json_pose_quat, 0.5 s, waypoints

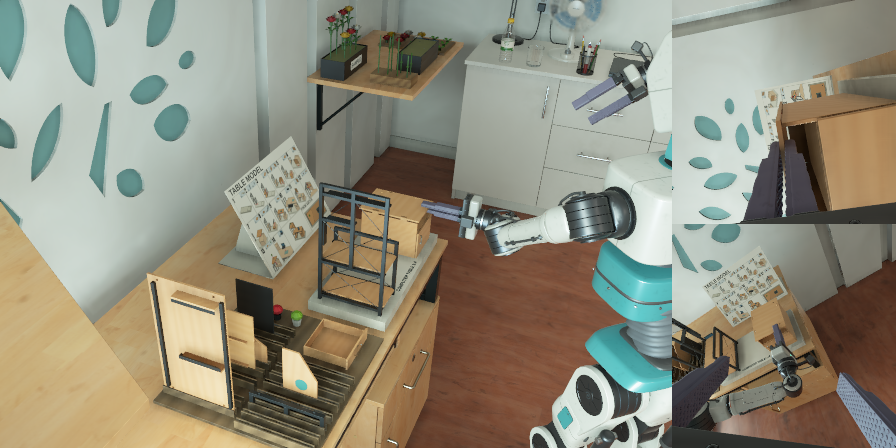R 504 -71 503, 38 65 -66, 35 -76 -55, 128. L 686 299 160, 68 74 0, -3 3 -100, 5. Base. Camera -996 1180 1248, 80 -28 -52, -32 -95 2
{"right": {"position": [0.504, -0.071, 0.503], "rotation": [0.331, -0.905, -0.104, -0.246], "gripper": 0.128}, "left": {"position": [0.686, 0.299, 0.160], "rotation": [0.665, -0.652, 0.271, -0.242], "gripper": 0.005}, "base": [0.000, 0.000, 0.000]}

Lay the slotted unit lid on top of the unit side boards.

{"right": {"position": [0.504, -0.072, 0.503]}, "left": {"position": [0.686, 0.298, 0.158], "rotation": [0.660, -0.658, 0.256, -0.257], "gripper": 0.000}}
